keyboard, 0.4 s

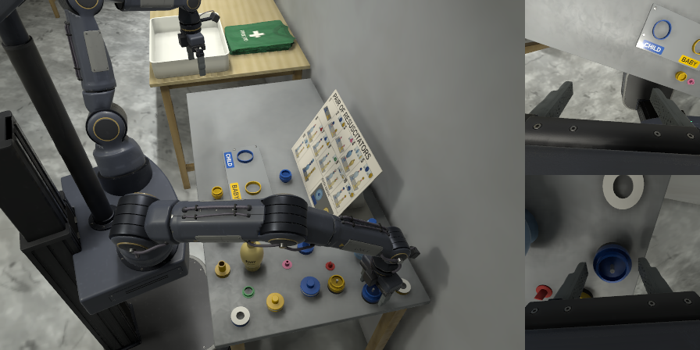R 301 995 510, -1 100 0, 44 0 -90, 71. L -236 676 1193, 0 100 0, 44 0 -90, 110. Base. Camera 1749, -1 72 70, 100 1 0

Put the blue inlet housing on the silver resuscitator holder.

R> f6 x30
